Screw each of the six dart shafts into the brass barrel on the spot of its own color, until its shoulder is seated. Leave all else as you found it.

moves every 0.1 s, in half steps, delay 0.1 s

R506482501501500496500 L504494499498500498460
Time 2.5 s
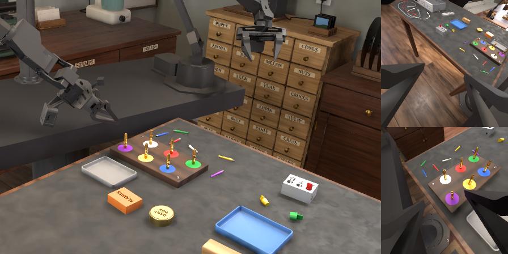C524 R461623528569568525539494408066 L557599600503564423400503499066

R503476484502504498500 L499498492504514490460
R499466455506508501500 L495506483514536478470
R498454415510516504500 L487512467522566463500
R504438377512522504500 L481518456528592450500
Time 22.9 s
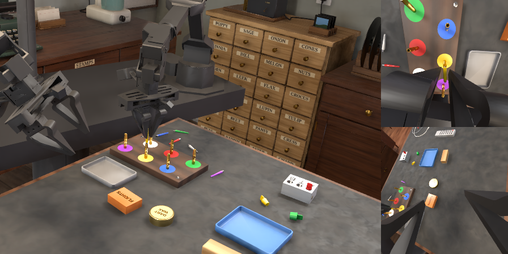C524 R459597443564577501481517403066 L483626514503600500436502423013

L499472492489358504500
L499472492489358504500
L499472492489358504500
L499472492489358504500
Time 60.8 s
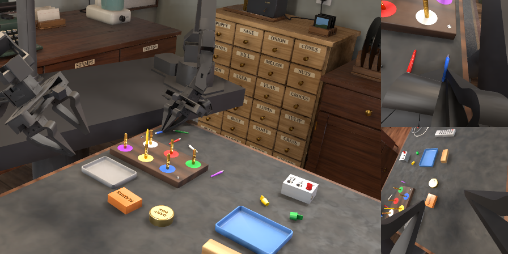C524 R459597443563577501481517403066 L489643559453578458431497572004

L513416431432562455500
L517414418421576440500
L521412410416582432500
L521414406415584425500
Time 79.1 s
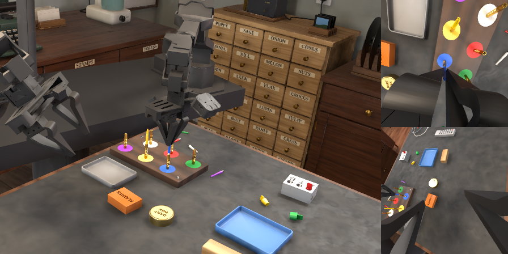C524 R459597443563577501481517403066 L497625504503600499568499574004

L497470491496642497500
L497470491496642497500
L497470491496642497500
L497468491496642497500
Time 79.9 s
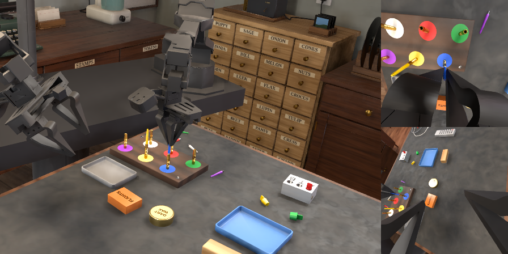C524 R459597443563577501481517403066 L497625504503600499564497423004

L497468493496642497500
L497468493496642497500
L497468493496642497500
L497468493496642497500
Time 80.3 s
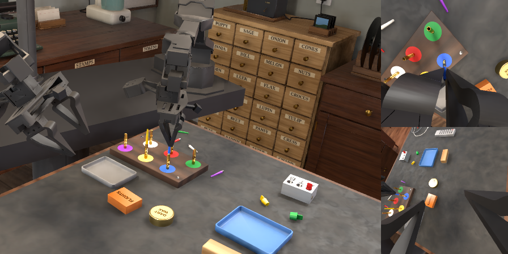C524 R459597443563577501481517403066 L497625504503600499484500401004

L497468493496642497500
L497468493496642497500
L497468493496642497500
L497470493496634497500
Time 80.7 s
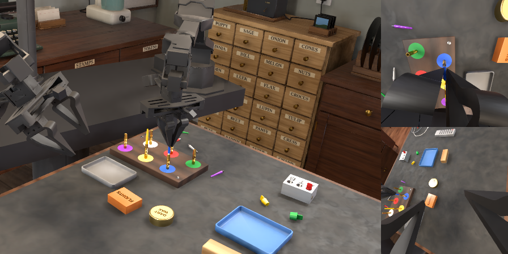C524 R459597443563577501481517403066 L497625504503600499415502447004

L497470493494594499500
L497470493494542501510
L497470491491468503500
L497470491491412503500
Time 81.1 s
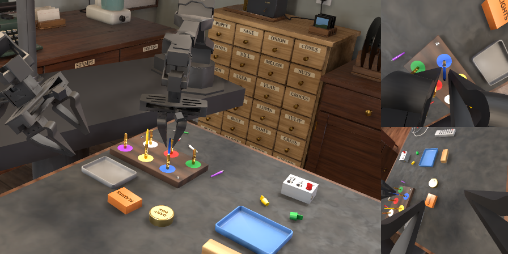C524 R459597443563577501481517403066 L497625504503600499400503494014

L497470491489374504500
L497470491489362504500
L499472492489358504500
L499472492489358504500
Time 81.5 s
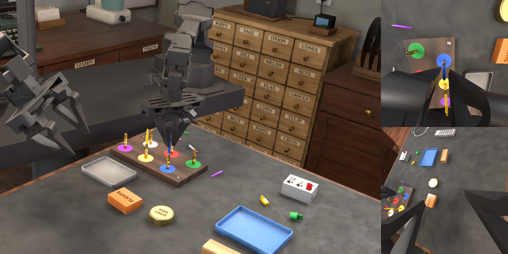C524 R459597443563577501481517403066 L497625504503600499429501430014

L499472492489358504500
L499472492489360504500
L499472492489358504500
L499472494489358504500
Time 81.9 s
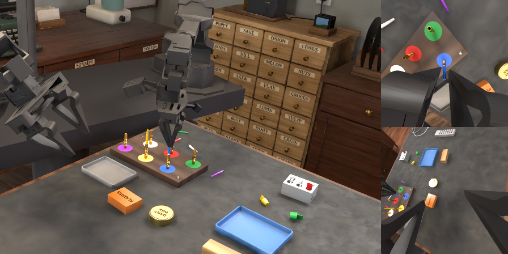C524 R459597443563577501481517403066 L497625504503600499507499400014

L499472494489358504500
L499472494489360504500
L499470494491360505500
L499470494491358505500
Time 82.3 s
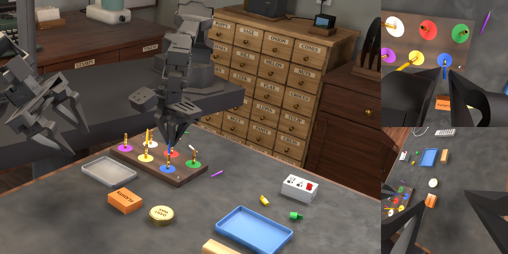C524 R459597443563577501481517403066 L497625504503600499580497439014

L499468496491358505500
L497470493489358504500
L499470494489358504500
L499470494489358504500
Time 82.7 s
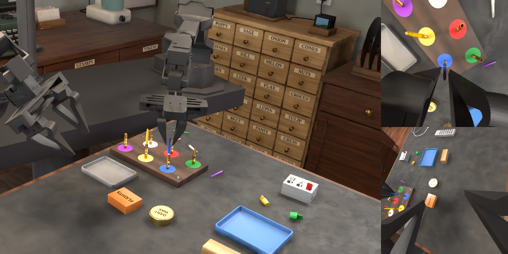C524 R459597443563577501481517403066 L497625504503600499598497520014

L499472494489360504500
L499472494489360504500
L499472494489358504500
L499470494489358504500
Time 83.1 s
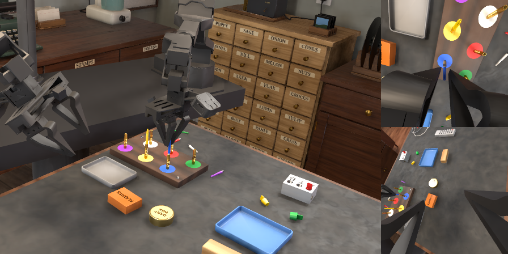C524 R459597443563577501481517403066 L497625504503600499549500587014

L499472494489358504500
L499472494489360504500
L499472494489358504500
L499470494489358504500
